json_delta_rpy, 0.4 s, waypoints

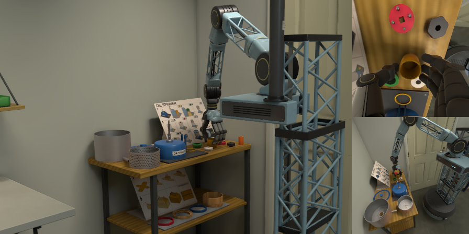R 669 -336 49, 1 -1 -100, -100 3 -1, 53, tips 0 -40 176, 30 36 178, 0 36 178, -30 36 178. Camera -914 1640 569, 68 -72 -15, -73 -68 -2

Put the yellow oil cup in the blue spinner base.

{"arm": {"position": {"x": -0.1, "y": 0.0, "z": 0.2}, "grip": 0.36, "thumb": {"thumb_x": 0.0, "thumb_y": -1.0, "thumb_z": 0.0}, "index": {"index_x": 0.0, "index_y": -18.1, "index_z": 0.0}, "middle": {"middle_x": 0.0, "middle_y": 1.0, "middle_z": 0.0}, "ring": {"ring_x": 0.0, "ring_y": -18.1, "ring_z": 0.0}}}
